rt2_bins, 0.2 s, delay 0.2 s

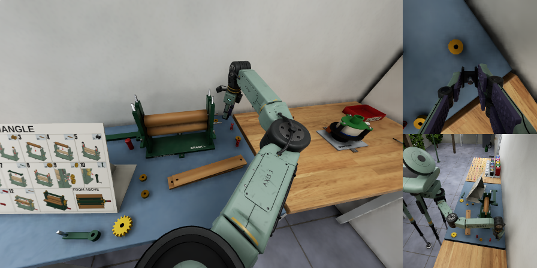R 848 -269 67, 15 6 -99, 77 -63 8, 24. Base. Camera 238 -15 515, 72 -13 -68, -18 -98 0

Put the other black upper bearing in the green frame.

0 116 137 163 130 116 104 255 128 128 128
